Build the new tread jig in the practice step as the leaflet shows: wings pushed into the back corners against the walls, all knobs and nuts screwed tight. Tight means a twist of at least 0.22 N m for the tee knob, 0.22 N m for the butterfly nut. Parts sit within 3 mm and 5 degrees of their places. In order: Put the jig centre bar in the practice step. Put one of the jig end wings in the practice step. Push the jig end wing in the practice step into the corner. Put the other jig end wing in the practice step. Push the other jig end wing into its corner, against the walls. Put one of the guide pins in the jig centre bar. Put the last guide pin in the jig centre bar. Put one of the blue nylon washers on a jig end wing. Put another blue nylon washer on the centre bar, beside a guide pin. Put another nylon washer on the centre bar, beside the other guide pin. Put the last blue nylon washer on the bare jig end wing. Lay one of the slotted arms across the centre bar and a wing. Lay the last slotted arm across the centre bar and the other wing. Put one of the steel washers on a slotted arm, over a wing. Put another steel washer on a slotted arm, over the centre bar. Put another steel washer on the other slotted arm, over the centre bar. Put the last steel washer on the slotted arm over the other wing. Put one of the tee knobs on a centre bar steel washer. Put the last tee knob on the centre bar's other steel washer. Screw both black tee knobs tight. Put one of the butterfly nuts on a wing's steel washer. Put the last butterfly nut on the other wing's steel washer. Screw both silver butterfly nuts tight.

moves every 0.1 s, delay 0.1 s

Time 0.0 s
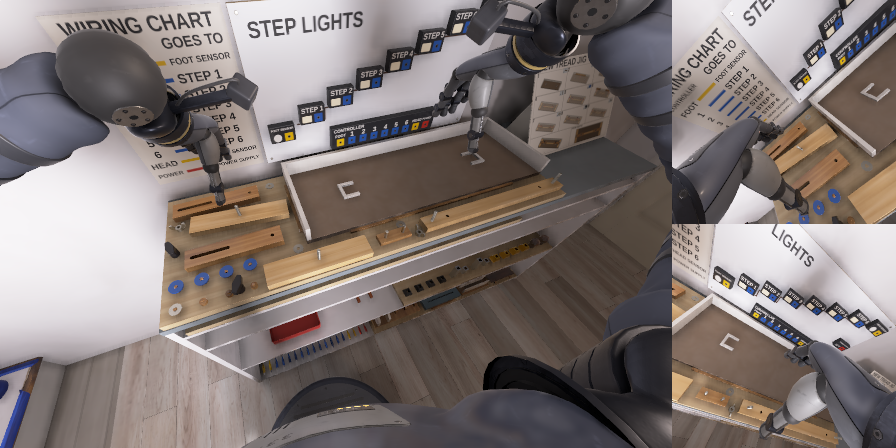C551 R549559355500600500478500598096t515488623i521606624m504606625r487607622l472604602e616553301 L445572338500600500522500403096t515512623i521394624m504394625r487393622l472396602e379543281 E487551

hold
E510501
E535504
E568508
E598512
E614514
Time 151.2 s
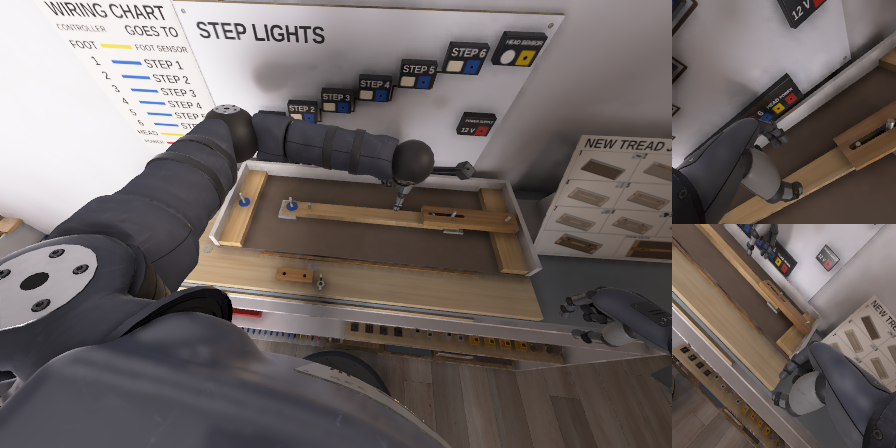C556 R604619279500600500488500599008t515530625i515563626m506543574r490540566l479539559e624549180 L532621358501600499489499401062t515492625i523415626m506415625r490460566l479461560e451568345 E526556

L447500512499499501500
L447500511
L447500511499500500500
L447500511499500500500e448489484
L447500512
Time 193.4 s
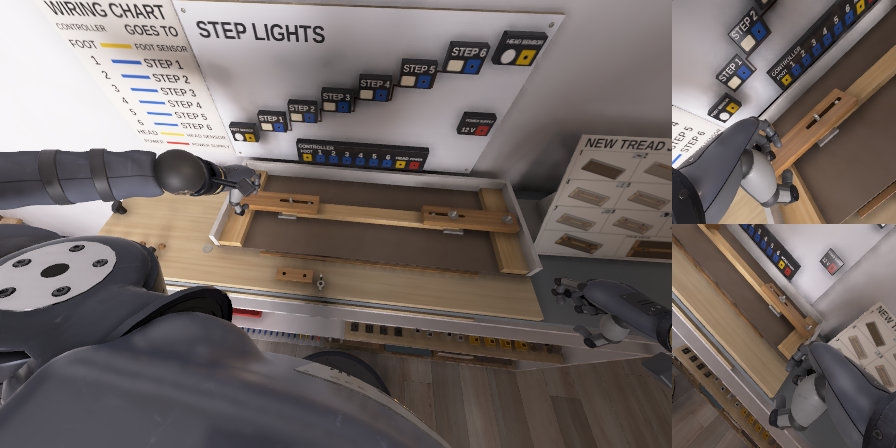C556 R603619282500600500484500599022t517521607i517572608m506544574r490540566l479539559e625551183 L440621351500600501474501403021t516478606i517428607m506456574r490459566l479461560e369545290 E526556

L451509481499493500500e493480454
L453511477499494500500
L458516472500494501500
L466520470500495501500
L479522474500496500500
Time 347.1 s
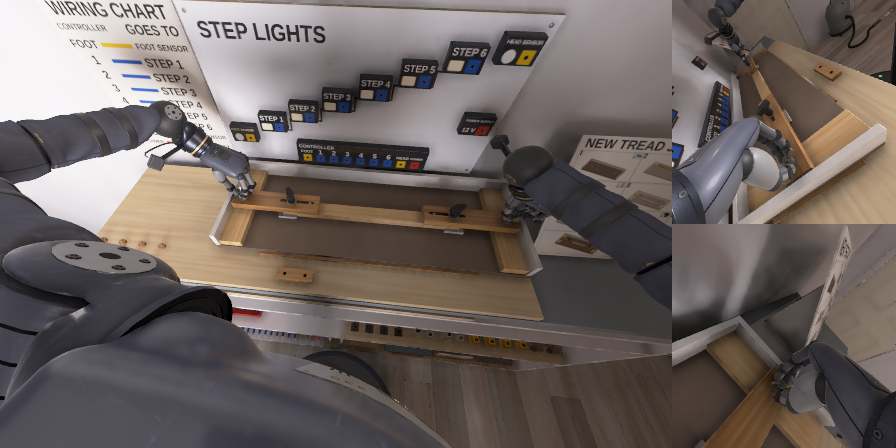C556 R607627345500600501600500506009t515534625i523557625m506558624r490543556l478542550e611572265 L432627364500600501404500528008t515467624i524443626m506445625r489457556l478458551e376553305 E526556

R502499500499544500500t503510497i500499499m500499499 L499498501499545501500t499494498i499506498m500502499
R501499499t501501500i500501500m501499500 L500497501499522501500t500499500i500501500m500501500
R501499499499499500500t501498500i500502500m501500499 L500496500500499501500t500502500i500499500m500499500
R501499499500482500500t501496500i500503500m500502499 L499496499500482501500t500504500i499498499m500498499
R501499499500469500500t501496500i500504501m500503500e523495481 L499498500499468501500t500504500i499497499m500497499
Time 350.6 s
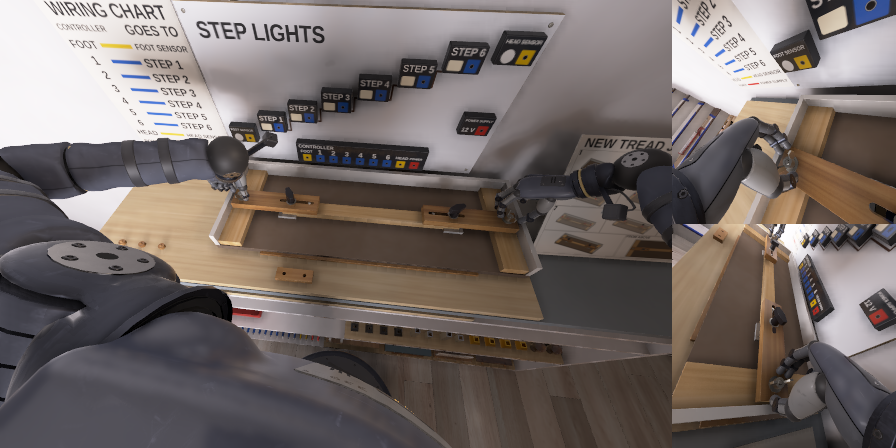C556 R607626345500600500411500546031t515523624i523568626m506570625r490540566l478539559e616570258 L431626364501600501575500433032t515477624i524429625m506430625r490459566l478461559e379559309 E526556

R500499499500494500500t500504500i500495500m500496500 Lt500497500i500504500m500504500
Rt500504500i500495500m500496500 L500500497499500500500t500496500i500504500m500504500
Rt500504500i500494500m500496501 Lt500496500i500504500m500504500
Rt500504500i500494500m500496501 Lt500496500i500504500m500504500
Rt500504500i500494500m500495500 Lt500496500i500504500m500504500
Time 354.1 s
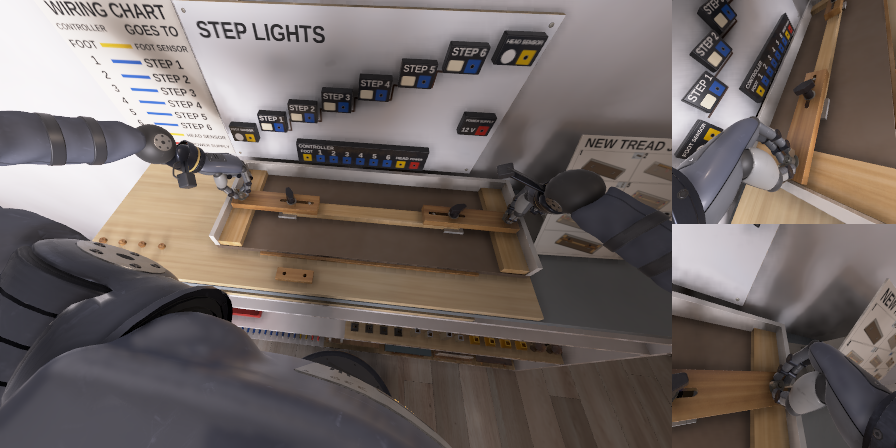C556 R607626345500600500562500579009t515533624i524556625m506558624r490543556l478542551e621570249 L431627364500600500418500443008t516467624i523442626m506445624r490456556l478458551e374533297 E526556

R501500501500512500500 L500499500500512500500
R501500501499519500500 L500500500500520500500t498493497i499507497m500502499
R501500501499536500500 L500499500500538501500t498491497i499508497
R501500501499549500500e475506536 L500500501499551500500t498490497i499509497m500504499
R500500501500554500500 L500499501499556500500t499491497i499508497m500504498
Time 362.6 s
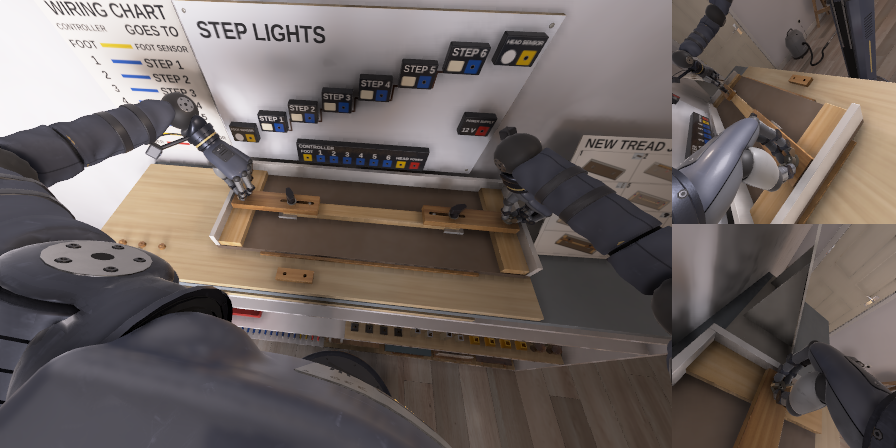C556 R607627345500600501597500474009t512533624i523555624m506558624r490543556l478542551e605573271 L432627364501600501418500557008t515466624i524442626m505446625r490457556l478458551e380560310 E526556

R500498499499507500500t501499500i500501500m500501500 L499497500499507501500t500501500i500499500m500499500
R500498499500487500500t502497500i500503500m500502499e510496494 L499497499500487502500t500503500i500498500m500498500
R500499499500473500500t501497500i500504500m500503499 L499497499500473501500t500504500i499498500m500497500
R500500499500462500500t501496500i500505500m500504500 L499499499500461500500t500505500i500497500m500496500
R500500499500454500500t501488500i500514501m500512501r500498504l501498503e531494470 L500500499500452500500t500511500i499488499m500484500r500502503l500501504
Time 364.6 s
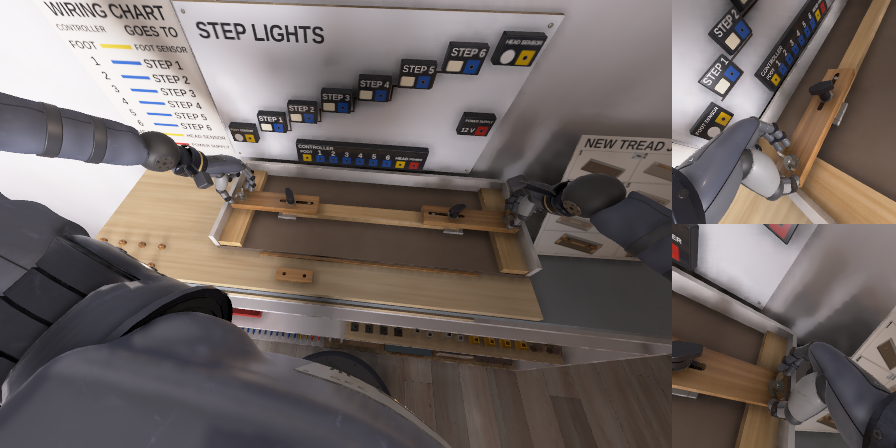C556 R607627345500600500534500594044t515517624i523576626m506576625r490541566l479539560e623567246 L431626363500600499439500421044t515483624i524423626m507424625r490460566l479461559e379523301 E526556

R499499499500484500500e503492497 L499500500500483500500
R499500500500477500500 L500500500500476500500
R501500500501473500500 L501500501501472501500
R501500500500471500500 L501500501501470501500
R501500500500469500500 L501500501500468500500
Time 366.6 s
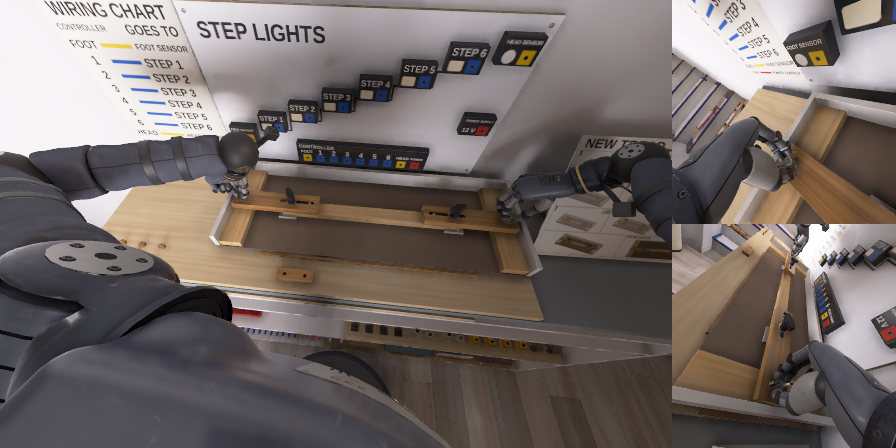C556 R606626345500600500407500536013t515532625i524559626m507561625r490541566l479539560e613569264 L431626364500600500582500442010t515469625i525444627m507443626r490460566l479461559e382564312 E526556

R502501500500512500500t501507497i499492498m499495498r500500498l500500499 L501501500500512500500t500496499i499505498m500501499
R501501501500532500500t501508497i499490498m500493498r500500497l500500497 L501501500500533500500t501490498i499509499m499503498r500500499l500500499
R502500499500545500500t501510497 L501500499500545500500t501486496i499510498m499504497r500500497l500500497
R502500499501545500500t501512496i498492497m500494498r500500497 L501500499500545500500t501485496
R502501500500541500500t501513496i498491497m499493497r500500497l501501498e516490472 L501500500500542500500t501485495i497510496m500504498r500500497l501500497
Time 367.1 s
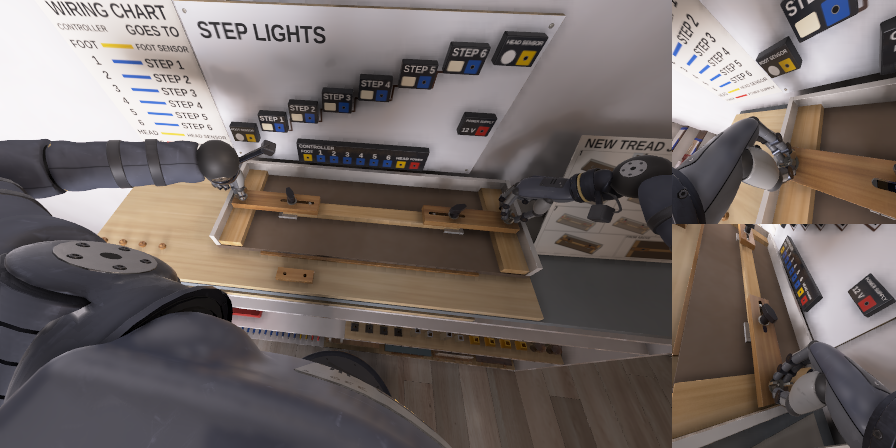C556 R607626345500600500433500574010t515534624i525557626m507560625r490541563l479540557e620570253 L432627364500600500546500411008t515468625i525445627m506445625r490460564l479460558e377554306 E526556

R501501500500539500500l501501498 L500500500500539500500t502484495m500505498r500500497l501499498
R501500500501537500500r500500497l501501498 L500500500500537499500i497511496l501499498
R501500500501536500500t502513496l500500498e504496491 L500500500500537499500r500500497l500500498
R501500500500530500500t502511497i498494498m500495498r500500497l500500498 L500500500500531500500l500500498
R502500500500520500500t502509497i498495498m500496498l500500498 L500500500500520500500r500499497l500500498
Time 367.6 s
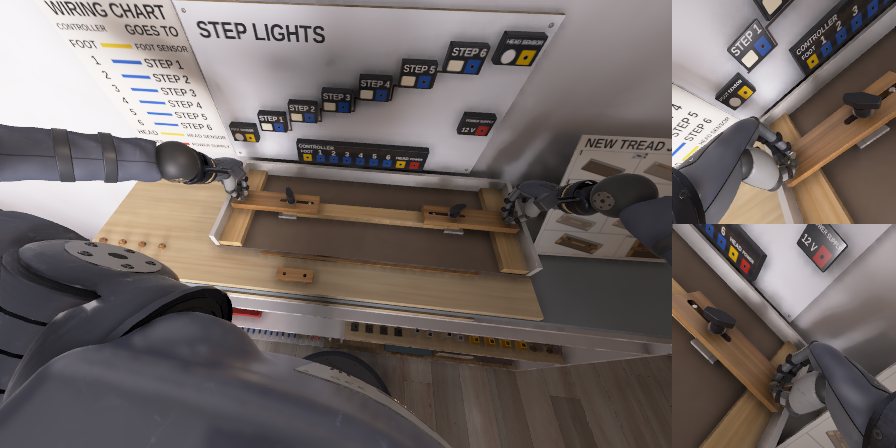C556 R606626345500600500495500600009t515533624i525556626m506559625r490541560l479540554e625566243 L432627364500600500477500403007t515467624i525445627m506445625r490460560l479460554e373536297 E526556

R501500500500513500500r500501497l500501498 L500500500500513500500
R501500500500510500500i498494498 L500500500500510500500r500499498l500499498
R501500500500510500500t502511496i498493497m499495498l500501499 L500500500500510500500
R501500500500510500500t502510497i498494498m500496499r499501499l500501499 L500500500500510500500
R501500500500510500500t502511497i498493498 L500500500500510500500r500499499l500499499
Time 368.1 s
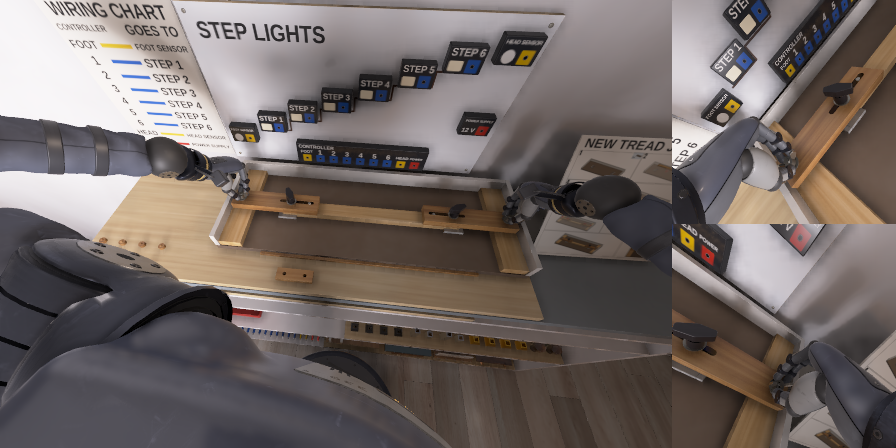C556 R607627345500600500519500598010t515533624i524556625m506559625r490541557l478542551e625567244 L432627364500600500454500411007t515467624i525445627m506445625r490459557l478459552e374531297 E526556

R501500500500510500500t502513496m500495498r500502499 L500500499500510500500
R501500500500510500500t502514496i498492497 L500500499500510500500
R501500500500510500500 L500500499499511499500r499498499e510484510
R501500500500510500500 L500500499499511500500
R501500500500512499500 L498500501501510501500
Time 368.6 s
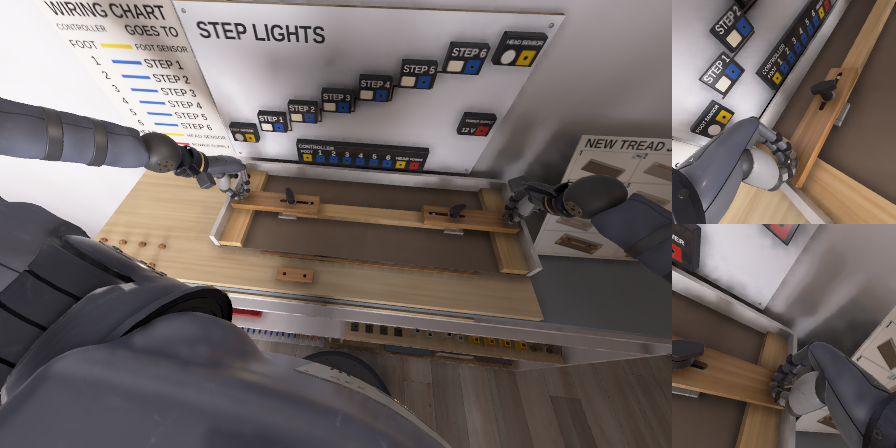C556 R607627345499600500537500593009t515532624i523556625m507558625r490543556l478542551e624568245 L432627363500600499438500422007t515467624i525445627m506445625r490458556l478458551e378525300 E526556

R501500500500513499500 L498500500501512500500
R501500500499514500500 L499500500500515500500
R501500500499515500500 L500501500499516500500t500485495i496513495
R501500500500515500500e496500509 L500501500499515500500
R501500500500514500500 L500500500500515500500
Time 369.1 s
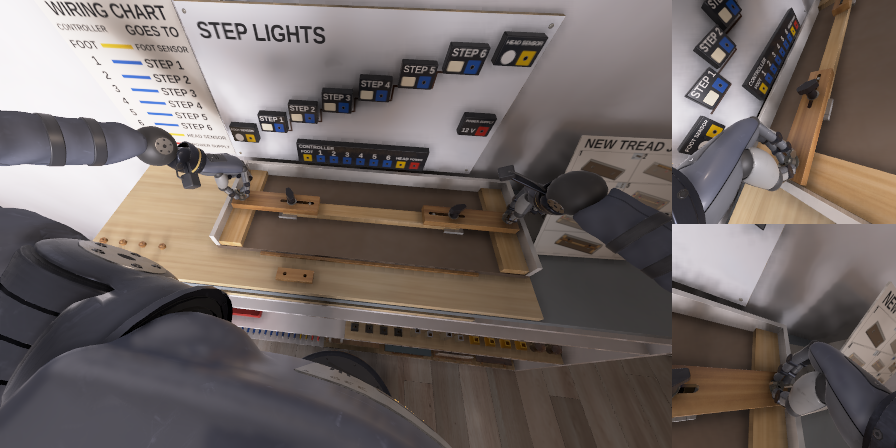C556 R607627345500600500559500581009t515533624i523556625m506557624r490543556l478542551e622570249 L432627364500600500421500439007t515467624i525444627m506445625r490457556l478458551e374533298 E526556

R501500500499514500500 L500500500500515500500
R501500500499518500500 L500500500500519500500
R501500500499532500500 L500500500500534500500
R501501500500547500500e477505535 L500500501500549501500
R501501501500554499500 L500500501500555500500
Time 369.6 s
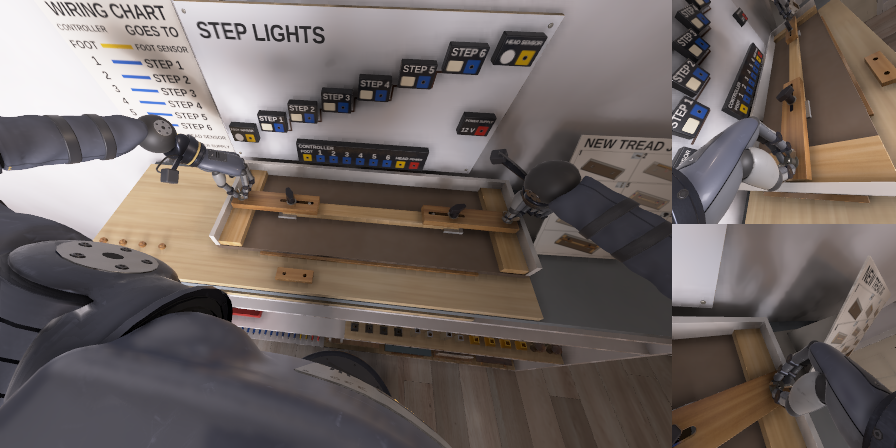C556 R607627345499600500588501548009t515532624i523556625m506557624r490543556l478542551e618571256 L432627364500600501402500481007t515467624i525444627m506445625r490457556l478458551e373542299 E526556

R501500501499555499500 L499501501500556500500
R501500500499555500500 L499501501500557501500
R501500500499549500500t502510497i500496499m500498499 L499500501499551502500t501490497i498509497m500503499
R500500500499528500500t501503500i500499500m500499500 L499499501499529502500t500497499i499503499m500501499
R500499500499505500500t501499500i500502500m500501500e496496505 L499498501500505501500t500501500i500499500m500499500
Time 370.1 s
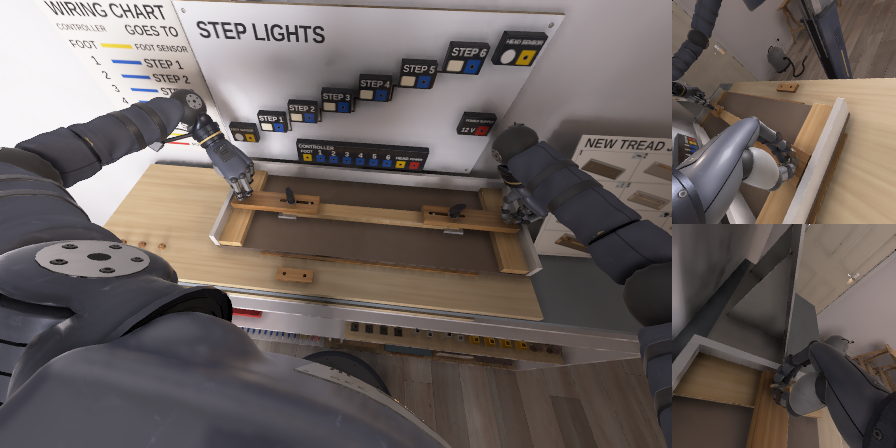C556 R607627345500600500591500458009t513532624i523554625m507558625r490543556l478542551e600575275 L432627363501600500428501569007t515466624i525444627m506444625r490457556l478458551e383564313 E526556

R500498500500486500500t502498500i500503500m500502500 L499497500500486501500t500503500i499498500m500498500
R500499500500472500500t502497500i500504500m500503500 L500498500500472501500t500504500i499498500m500497500
R500500499500461500500t501496500i500506500m500505500 L500499500500460501500t500505500i499496499m500496499
R500501499500454500500t501488500i500516500m500513500r500499502l500500503e532494468 L500499500500452500500t500512500i500482499m500487499r500501502l500500503
R500500499500450500500t501487500i500518500m500515500r500498506l501498505 L500499499500449500500t500515500i499483497m500483500r500502506l501502505
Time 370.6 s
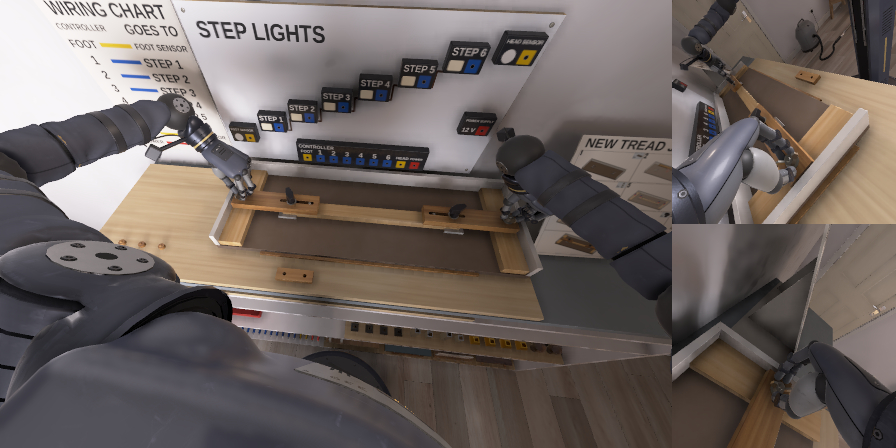C556 R607626345500600500600500500019t514527624i523560625m507562625r490543556l478542551e606574270 L432626364500600500405500532017t515471624i524439627m506439625r490457556l478458551e379558308 E526556

R500500499500451501500t501492500r500498504l501497506 L500500499500449500500t500510500i499485498r500502504l501503506
R500500499500455501500r500498506l500499503 L500500499500453499500i499495499r500502506l500501503
R500501500500459501500r500499505l500500502e519492471 L500500500500457500500i500499501r500501505l500500502e497469485
R500500501500467500500l500500502 L500501500500466500500i500501501l500500502
R499499501501479500500 L501500500501479499500
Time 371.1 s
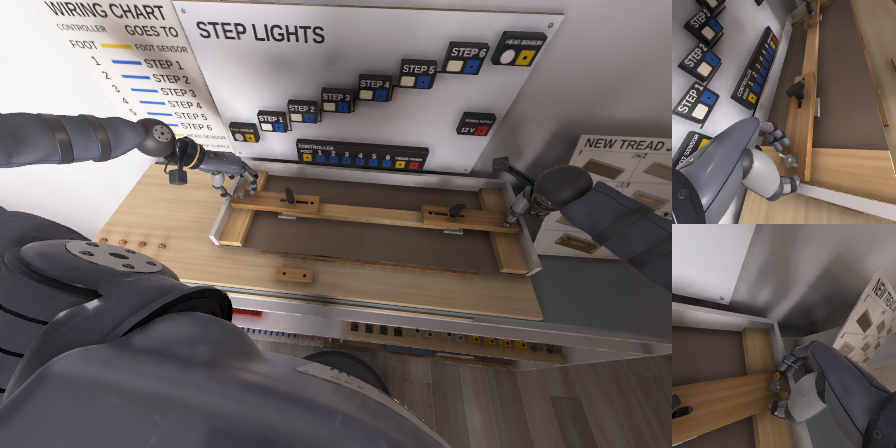C556 R607627345500600499567500574044t515518624i523576625m507576625r490540564l478540557e620570253 L431626364499600499414499449045t515483624i523422625m506423625r490460564l478460557e373538298 E526556

R499500501501488501500r500500501 L500500500501487500500i500501500r500500501
R500500500500491501500l500500501 L500500500500490500500l501500501
R500500500500491500500 L500500500500490500500
R501500500501491500500 L500499500501490500500
R501500500500491501500l500499501 L500500500500490500500l500501501
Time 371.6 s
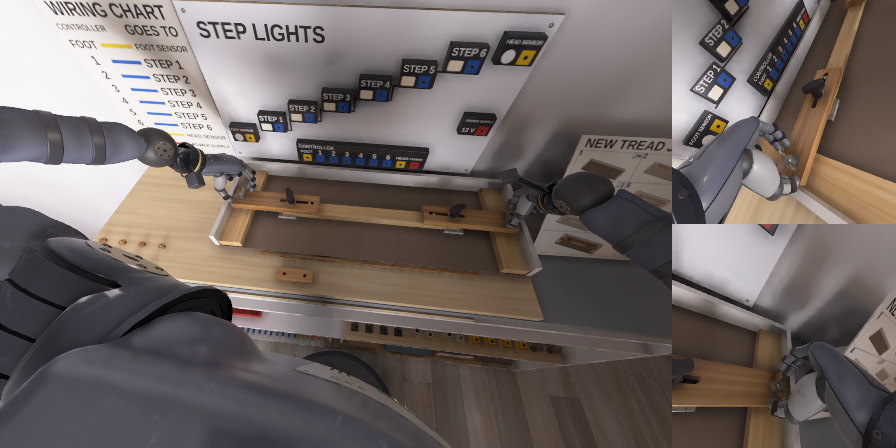C556 R607626345501600500548500588044t515518624i523576625m507576625r490540566l478540559e623569247 L431626364500600500429500430045t515483624i523423626m506423625r490460566l479460559e375530298 E526556

R500500500500490501500 L501500498499491500500
R500500500500490500500 L501500499500491500500e505491504
R500500500500491500500 L501500499500490499500
R500499500500489500500l501500500 L499500500500488499500
R499499499500482500500e504491495 L499500500500481500500e487523487
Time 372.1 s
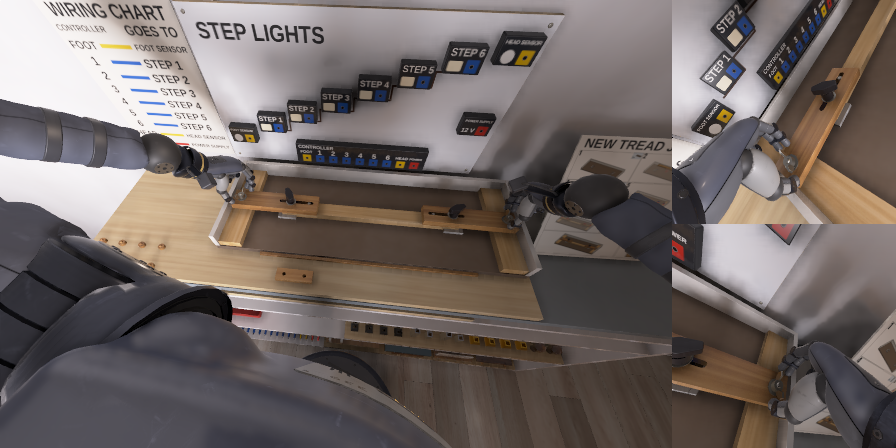C556 R607627345500600500532500595044t515518624i523576625m507576625r490540566l478539560e623568245 L431627363500600500443500418045t515483624i523423626m506423625r490460566l478461560e377525300 E526556

R500500499500476500500 L500500500500475501500
R501500500500473500500 L501500501500472500500
R501501500500471500500 L501500501500469500500
R501500500501468500500 L501500501500467500500
R500500500500466501500t500501500m500500501 L500501500500465501500t500499500i500501500m500501500
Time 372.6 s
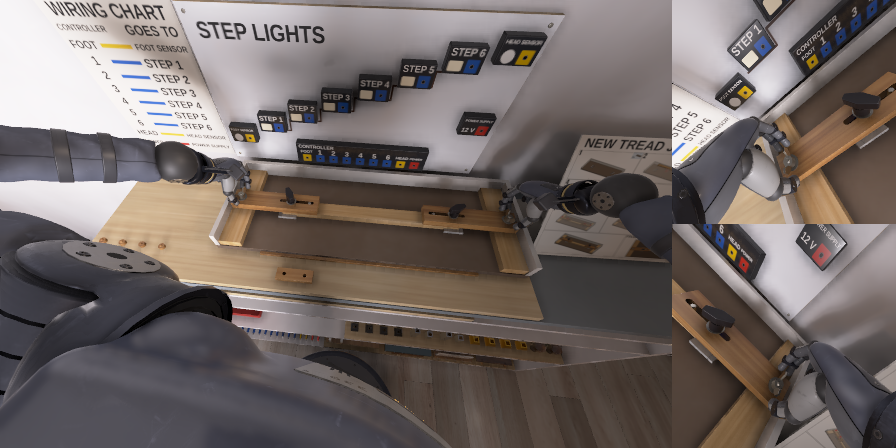C556 R607627345500600500485500599044t515518624i523576625m507576625r490540566l479539560e625565244 L431626364500600500488500401045t515483624i523423626m506423625r490460566l478461560e373536296 E526556

R500500500500463500500t500505500i500496500m500496501 L499501500500462501500t500495500i500506500m500505500
R499500501500460500500 L500501500500460500500
R500501501500457500500t500505500i500496500m500495500 L500501500500457500500t500495500i500506500m500505500
R500501500500454500500t500504500i500496500m500494500 L500501500499453500500t500496500i500506500m500505500
R499501500500457500500t500504500i500496500m500494500 L500501500499456500500t500496500i500506500m500505500
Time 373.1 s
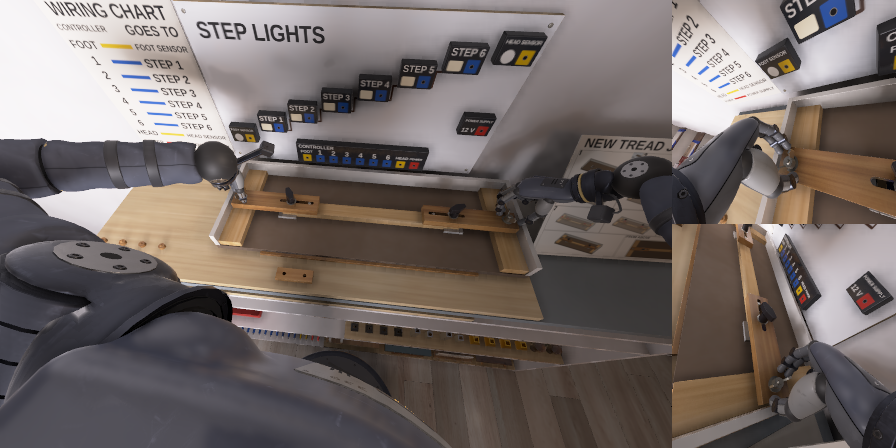C556 R607627345500600500423500563034t515523624i523572625m507571626r490540566l479539560e620570253 L431626364501600501559501419034t515478624i523430626m506429625r490460566l478461560e376553305 E526556

R499499500500474500500t500504500i500496500m500494500 L501502499499474501500t500496500i500506500m500505500
Rt500504500i500496500m500494500 Lt500496500i500506500m500505500
R501499498t500504500i500496500m500494500 Lt500495500i500506500m500505500
Rt500504500i500496500m500494500 Lt500495500i500506500m500505500
R500500500500500500500t500504500i500496500m500494499 Lt500495500i500506500m500505500
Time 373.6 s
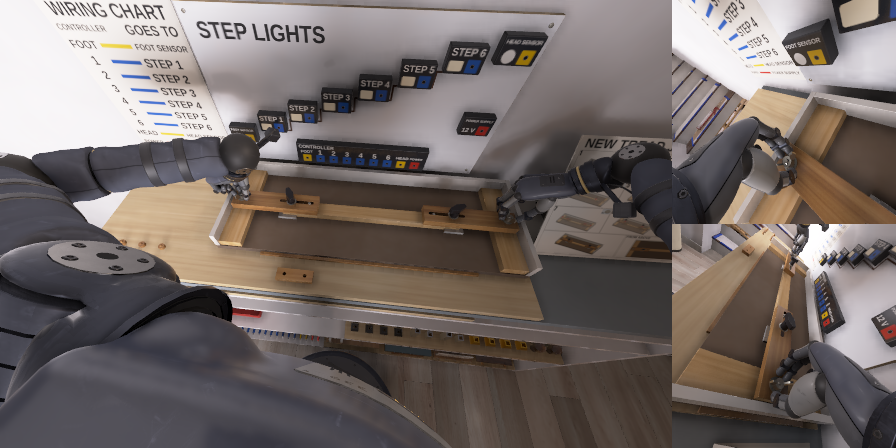C556 R607627345500600500407500536021t515528624i523566625m507562626r490540566l479539560e612570264 L432627364500600501581501442019t515472624i523439626m506437625r490460566l478461560e382565312 E526556

Rt500504500i500496500m500499499 Lt500495500i500506500m500505500
Rt500505500i500496500 Lt500495500i500501499m500505500
Rt499505500i500496500 Lt500500499m500505500
R501500499500503500500t499505500i500496500 L500499499500502500500t501500499m500505500
R501500500500519500500t500503499i500499500m499497499 L500500500500520500500t501492498i499507499m500503498
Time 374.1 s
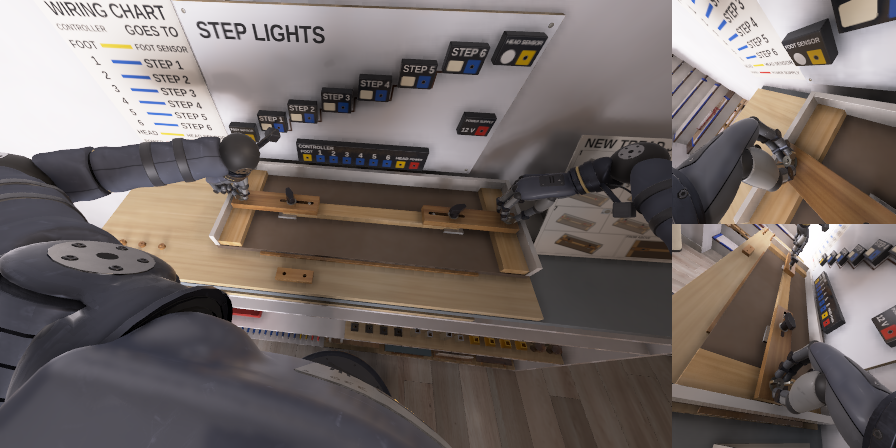C556 R607627345500600500407500536013t515534625i524561626m507562626r490540566l479539560e612570264 L432627364500600500581500442012t515469625i524442625m506442626r490460566l478461560e382565312 E526556

R501500500500538499500t501510496i499495498m499493497r500500499l500500498 L500500500500541500500t502483496i498511498m500506497r500500497l501499498
R501500499500545500500t503518493i499492497m499489496r500500497l500500497 L500499499500549500500i499509498m500503497
R501500500501544500500t503522491i498490496m499487495l501500497 L501499500500548500500t500482495m500504498l501499497
R501500501501541500500i498490496r500500497l501500497e515489474 L500500501500545499500t500482494i498511496m499506497r500500497l501500497
R500499501501538500500i498489496r500500497 L500499501500542499500t500480493i497512495m499508496
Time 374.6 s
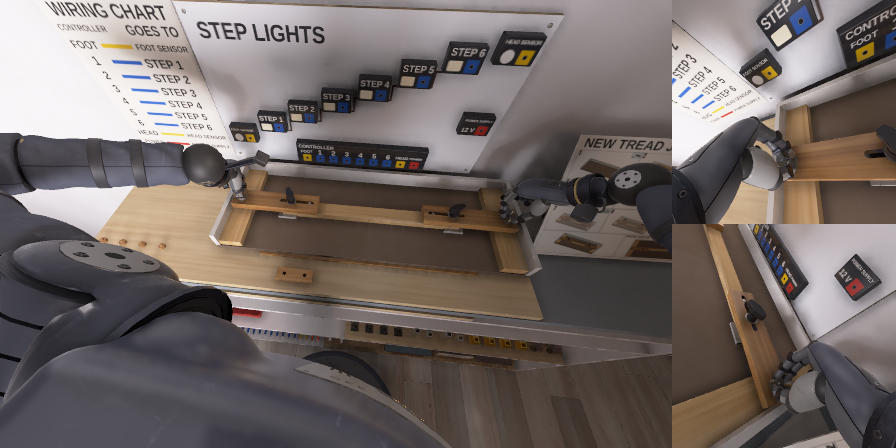C556 R607627345501600499450501587009t516536624i524560625m506560625r491540563l479539557e622571249 L432627364499600500521500402008t515467625i524444626m506444625r490460563l479460557e374547302 E526556

R500499501501536501500l500500498e505497489 L500499500500539500500t502477491i497513494m499509495r500500497l500500498
R501499502501531501500t502521492i498490497r499500497l500500498e500509494 L500500501500533500500r500500497l500500498
R501499501500524500500e498512497 L500499501500525499500l500500498
R501499501500519500500i498492497r500501497l500501498e497512500 L500499501500519499500t501479492i496513495m500507497r500499497l500499498
R502499502500517500500e495515501 L500499501500518499500t500485495i497511496m500505498l500499498
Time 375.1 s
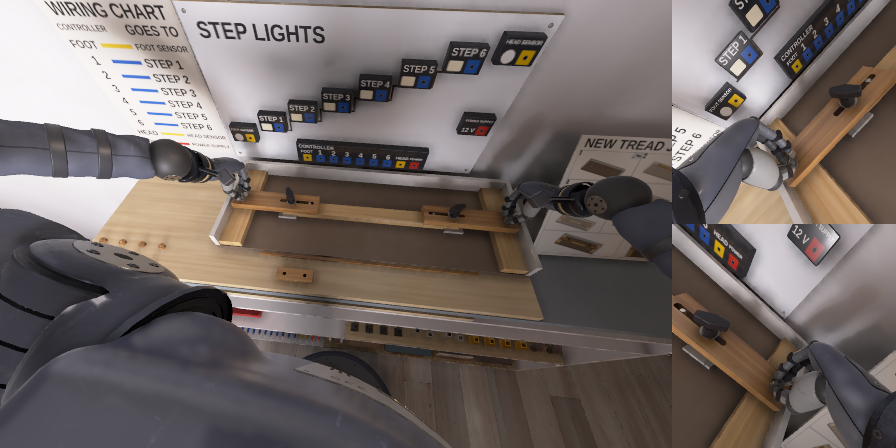C556 R607627345500600500503500600010t514535624i523558625m506560625r490540559l479539554e624571242 L432627364500600500462499408007t515466624i525444626m506445624r490460559l479460554e374533297 E526556

R502499501500517500500 L500499500500518500500t500484495i497511496
R502499501500518500500t505523491r499501499l500501499 L499499500500518500500t501482494i497513495m500506497r500499499l500499498
R502499501500516500500 L496498502502515500500t501480492i496514494m500507496e532458527
R502499501500513500500 L499499503502512500500t500479492i496516494m500508496r500499499l500499499e544455535
R502499501499511499500t506523491i499493497r500501499l500501499 L501499501500512500500i496517493r500499499e544465534
